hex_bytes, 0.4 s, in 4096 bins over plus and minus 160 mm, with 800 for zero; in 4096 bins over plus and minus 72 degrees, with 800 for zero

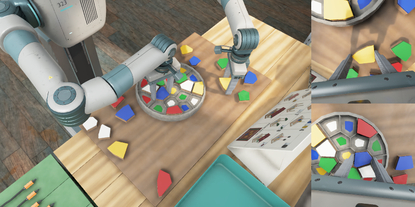R 23 812 566, 0 100 0, -88 0 -48, 61. L 315 839 635, 0 100 1, 3 -1 100, 75. Base. Camera 879, 0 84 54, 100 0 0

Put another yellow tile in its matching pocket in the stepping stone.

8038306FC7FF7FE80E8BB9468385F58017FE8917E8800800800
